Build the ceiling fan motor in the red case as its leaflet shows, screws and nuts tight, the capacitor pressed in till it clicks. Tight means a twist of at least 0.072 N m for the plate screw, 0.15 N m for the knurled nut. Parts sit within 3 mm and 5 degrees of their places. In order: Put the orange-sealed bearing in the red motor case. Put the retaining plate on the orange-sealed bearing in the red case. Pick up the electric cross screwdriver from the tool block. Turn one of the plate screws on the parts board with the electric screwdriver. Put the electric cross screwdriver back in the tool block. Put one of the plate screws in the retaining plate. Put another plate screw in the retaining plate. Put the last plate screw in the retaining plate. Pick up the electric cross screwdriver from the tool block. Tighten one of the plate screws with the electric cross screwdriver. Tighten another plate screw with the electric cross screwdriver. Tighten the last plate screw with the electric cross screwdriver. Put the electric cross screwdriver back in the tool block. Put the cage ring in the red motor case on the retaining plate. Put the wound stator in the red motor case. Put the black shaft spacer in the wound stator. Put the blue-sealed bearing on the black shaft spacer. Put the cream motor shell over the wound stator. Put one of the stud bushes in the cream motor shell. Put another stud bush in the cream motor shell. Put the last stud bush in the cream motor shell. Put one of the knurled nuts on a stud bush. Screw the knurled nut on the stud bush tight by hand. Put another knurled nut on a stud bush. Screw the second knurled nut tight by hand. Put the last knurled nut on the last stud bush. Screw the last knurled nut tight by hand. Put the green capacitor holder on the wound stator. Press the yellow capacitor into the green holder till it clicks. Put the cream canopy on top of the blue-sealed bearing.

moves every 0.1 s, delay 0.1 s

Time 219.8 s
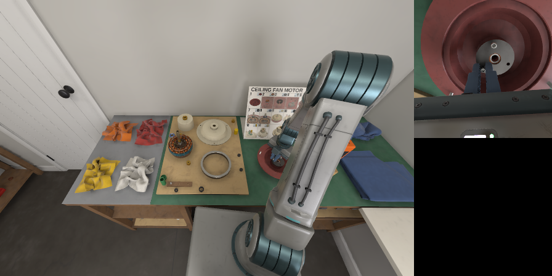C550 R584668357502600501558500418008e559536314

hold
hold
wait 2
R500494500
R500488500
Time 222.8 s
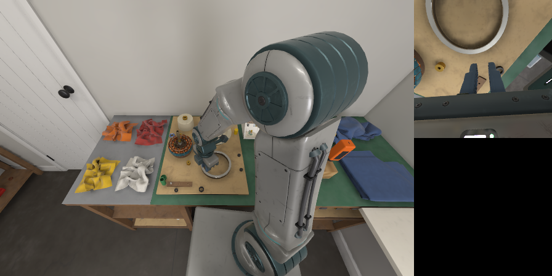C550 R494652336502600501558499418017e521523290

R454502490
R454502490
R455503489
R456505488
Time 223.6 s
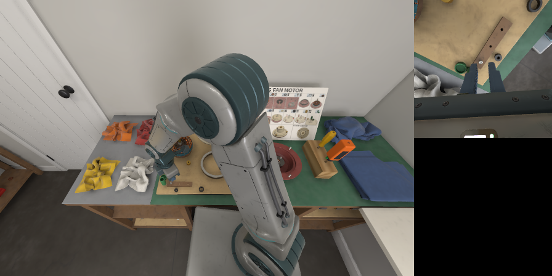C550 R457658327502600501558499418017e501531294

R499524500
R500515500
R501507500
R501502500
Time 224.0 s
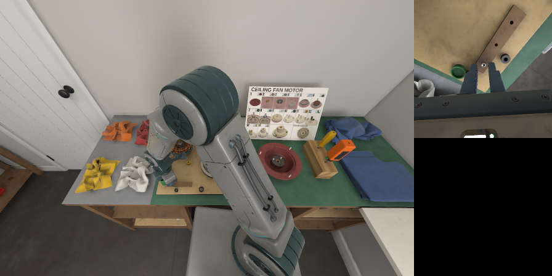C550 R455668327502600501558499418017e494537298

hold
hold
R501502500
R501505500
R501506500
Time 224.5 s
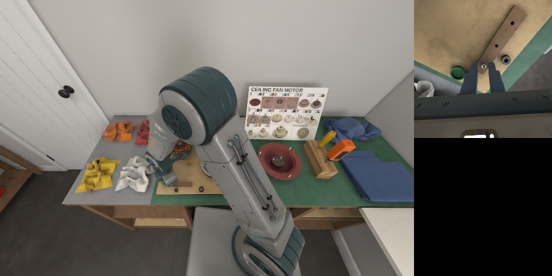C550 R455669327502600501558500418017e493537299

R500506500
hold
hold
hold
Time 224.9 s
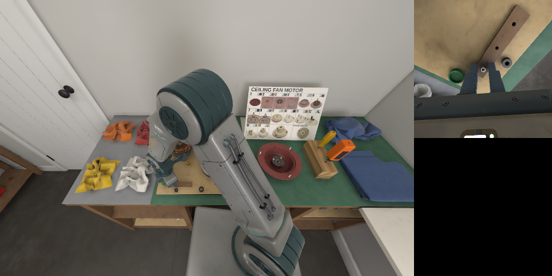C550 R455672327502600501558500418017e492538299

R501500500500500500497
hold
R500500500500500500497
hold
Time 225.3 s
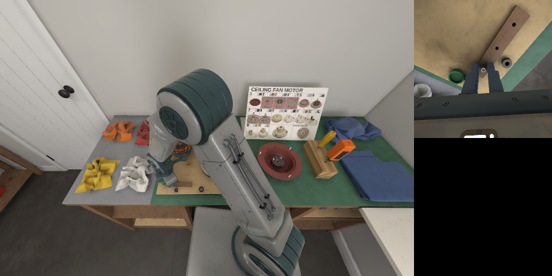C550 R455672327502600501558500418011e492538300

R500500500500500500497
hold
R500500500500500500497
hold
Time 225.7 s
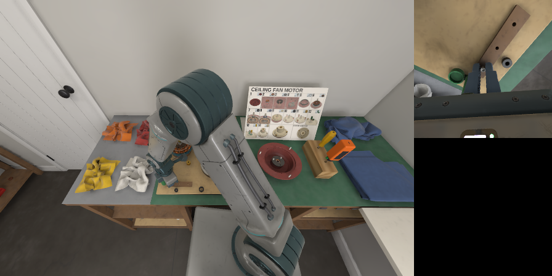C550 R455672327502600501558500418008e492538300

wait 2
R501495499
R501488499
R501477500
R503468500
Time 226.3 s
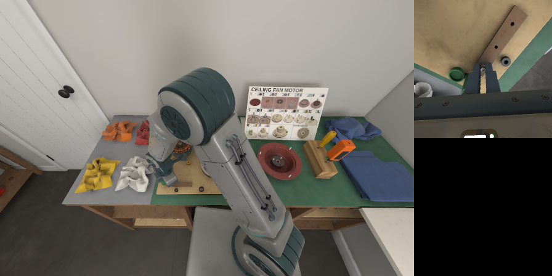C550 R455669326502600501558500418008e494537298

R512462502
R523463503
R536476506
R543491508
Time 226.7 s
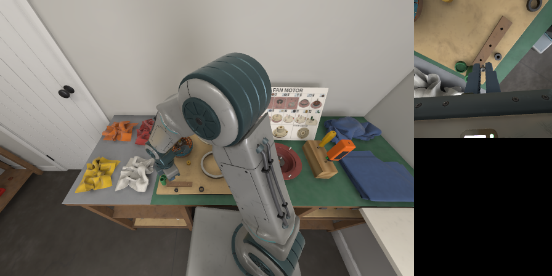C550 R460655327501600501558500418008e504529292

R546499510
R547499511
R547498510
R546498509
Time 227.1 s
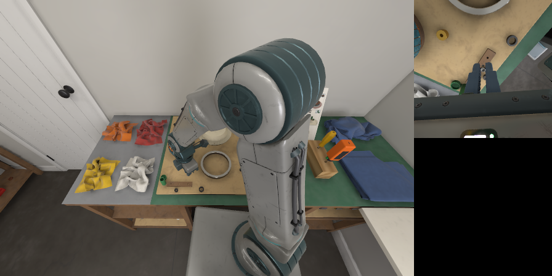C550 R479652331501600501558500418008e515525290

R546499508
R548499507
R549499505
R548499505
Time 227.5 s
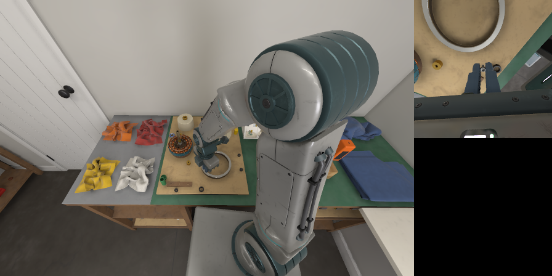C550 R499652334501600501558500418008e524522288

R548499506
R549497507
R549497507
R549498508
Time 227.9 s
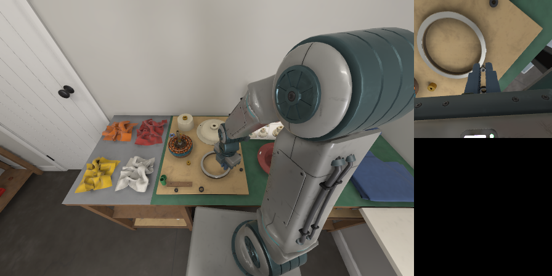C550 R520651337501600501558500418008e531521286

R549499509
R548499509
R548499507
R548499507
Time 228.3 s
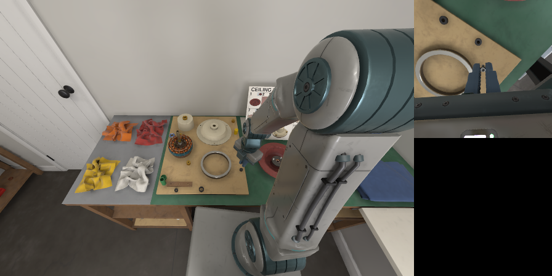C550 R541650340501600501558500418008e537521287

R547499509
R547498510
R547498509
R546498508
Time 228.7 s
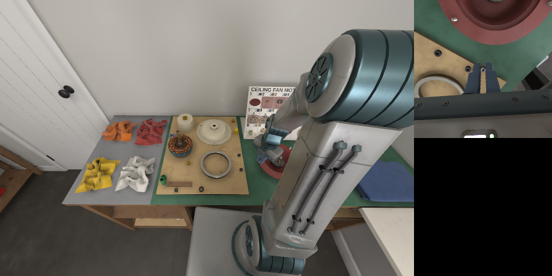C550 R561650344501600501558500418008e543522291

R545500508
R544502508
R542511508
R536520509
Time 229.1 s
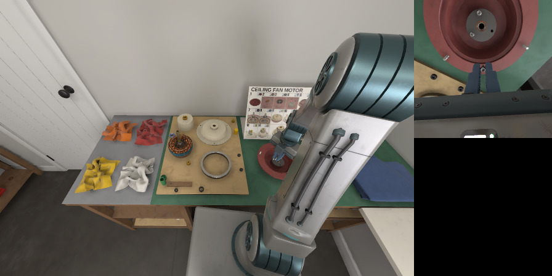C550 R580650347501600501558500418008e550525297

R523529507
R509532503
R501525500
R500514499
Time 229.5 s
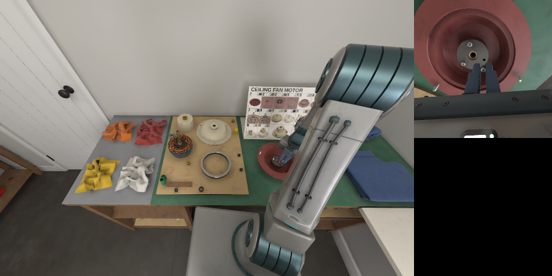C550 R591661350501600500558500418008e558532308

R500506499
hold
hold
hold
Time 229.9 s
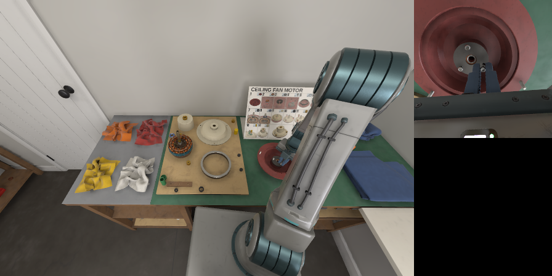C550 R591665350502600501558500418008e559534310

hold
R501500499
R501501498
R500501498
hold
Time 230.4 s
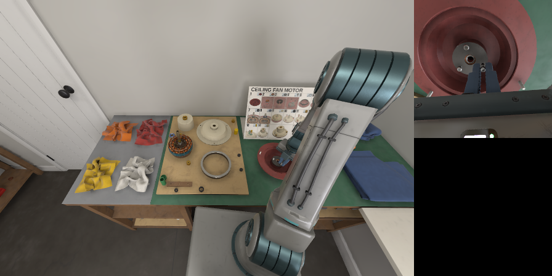C550 R591665349502600501558500418008e559534310

hold
R500501500
R500503500
R500503500
R501503500
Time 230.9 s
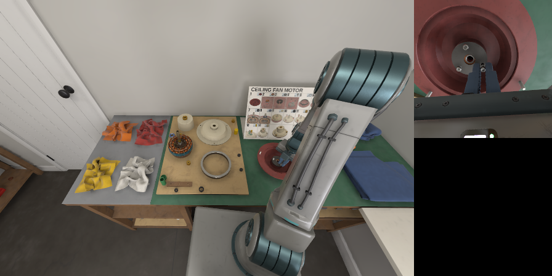C550 R591665349502600501558500418008e560534310

R501502500
R500502500
hold
R500502500
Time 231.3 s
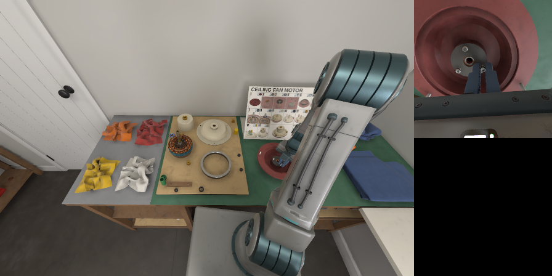C550 R591667349502600501558500418008e560534311

hold
hold
hold
R499500500
R499501500500500500509
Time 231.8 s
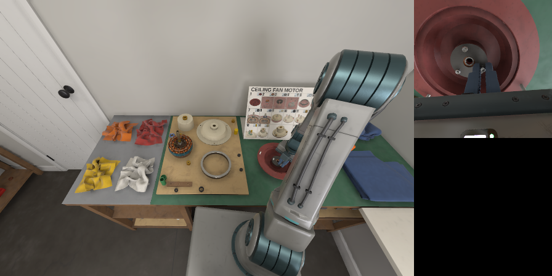C550 R591667349502600501558500418008e560535311

hold
hold
hold
hold
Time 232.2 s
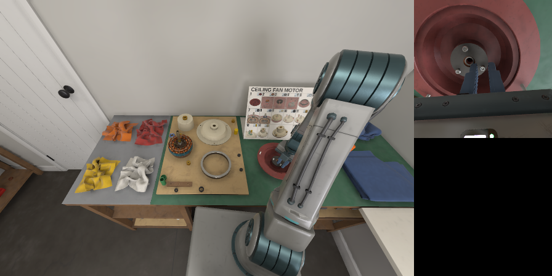C550 R591667349502600501558500418017e560535311

hold
R500496500
R500490500
R500482500
R500474500
R500467500
